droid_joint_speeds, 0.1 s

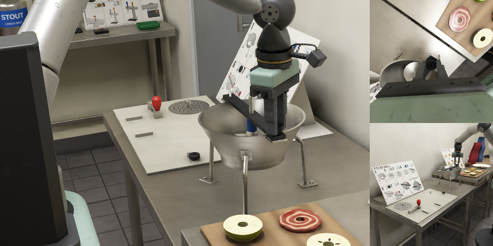R joints 38 42 -71 107 45 65 17, 56 -483 994, 0 -1 -100, -62 79 0, 25. Torso joints 522. Base. Camera -955 -29 1434, 90 -24 -36, -29 -96 -7

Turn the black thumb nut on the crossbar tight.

[-0.15, 0.39, -0.43, 0.00, 0.41, 0.31, 1.70, 0.82, 0.001, 0.000, 0.000, 0.00]
